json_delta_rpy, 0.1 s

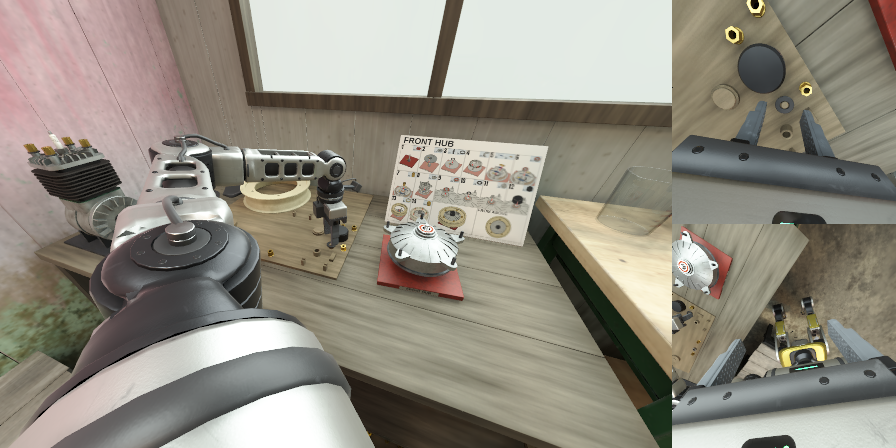R 340 25 488, 0 0 -100, 0 -100 0, 110. L 335 531 54, 0 0 -100, -15 -99 0, 46. Base. Head 60 35. Camera 85 76 450, 42 71 -57, 86 -51 0

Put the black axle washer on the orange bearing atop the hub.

{"left": {"position": {"x": 0.0, "y": -0.6, "z": -5.8}}}
